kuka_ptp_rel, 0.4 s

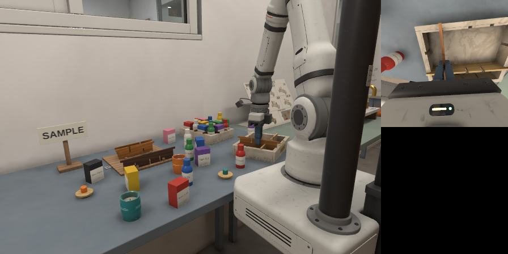R joints 20 16 140 0 24 -45, 369 -114 60, 0 0 -100, 42 -91 0, 4. Torso joints 520. Base. Camera -289 583 368, 83 -49 -25, -51 -86 -3

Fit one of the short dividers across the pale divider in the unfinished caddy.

PTP_REL {A1 0.00, A2 1.66, A3 0.23, A4 -0.01, A5 -1.90, A6 0.01}
GRIP(0.0)
